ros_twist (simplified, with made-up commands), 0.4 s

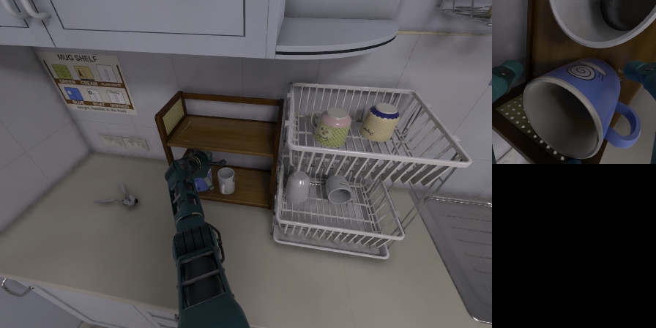R 772 159 95, 50 1 -87, -78 44 -44, 119, tips 0 -67 152, 57 33 153, -61 35 153. Base. Head -1 41. Camera 114 -2 725, 75 -2 -66, -2 -100 0

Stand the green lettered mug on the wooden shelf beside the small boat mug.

twist: {linear: {x: -0.005, y: 0.000, z: 0.010}, angular: {x: 0.00, y: -0.04, z: 0.00}}
gripper: {position: 0.117}
thumb: {thumb_x: 0.000, thumb_y: 0.000, thumb_z: 0.000}
index: {index_x: 0.000, index_y: 0.000, index_z: 0.000}
middle: {middle_x: 0.004, middle_y: -0.003, middle_z: 0.000}
cmd_vel: {linear: {x: 0.000, y: 0.000}, angular: {z: 0.000}}
head: {pan: 0.00, tilt: 0.00}
